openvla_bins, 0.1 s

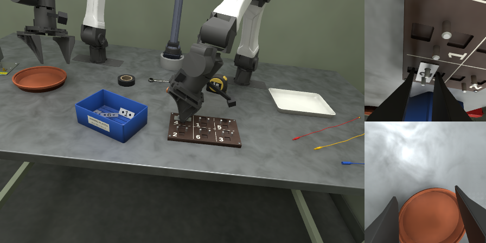R -378 -184 739, -8 96 28, -60 17 -78, 75. L 5 -15 727, -58 65 48, -3 58 -82, 28. Camera 1228, 11 -81 -58

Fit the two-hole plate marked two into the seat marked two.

128 128 128 128 128 128 255 128 128 128 128 128 128 47
